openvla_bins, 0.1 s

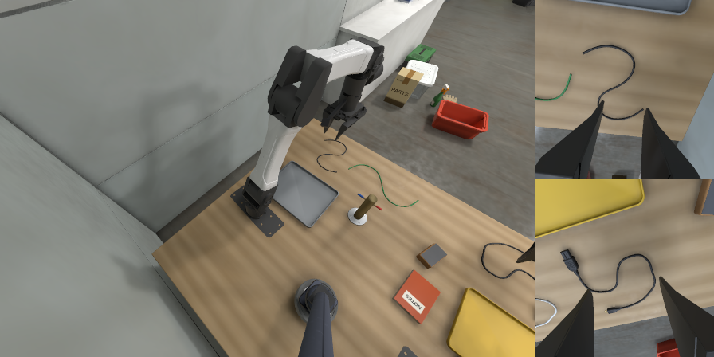R 613 212 473, 6 51 86, -68 -61 41, 75. L 214 -150 714, 3 55 84, -67 -61 42, 46. Camera 633, 0 -55 -83

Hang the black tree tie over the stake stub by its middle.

128 128 128 128 128 128 255 133 130 133 129 139 145 100
